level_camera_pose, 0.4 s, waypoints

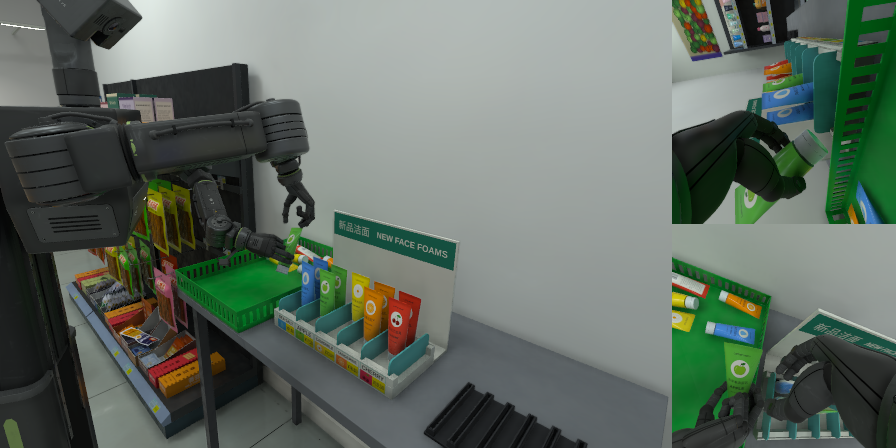R -111 279 965, -33 94 -3, 89 32 32, 31, tips 13 17 105, 20 61 105, 5 62 105, -8 34 56, -18 33 50. L -139 395 982, 70 52 48, -65 20 73, 33, tips 14 -15 104, 20 -60 105, 6 -61 106, -9 -36 47, -18 -35 43. Base. Camera 535, 0 28 96, 100 -1 0
R472570491467594497589532532031t500500500i500500500m500500500r500500500l500500500 L465599495570552548435520573033t500500500i500500500m500500500r500500500l500500500 B500500500

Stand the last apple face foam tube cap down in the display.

L463598492583539540456503590018t501478494i499511498m500511496r500501500l501501501
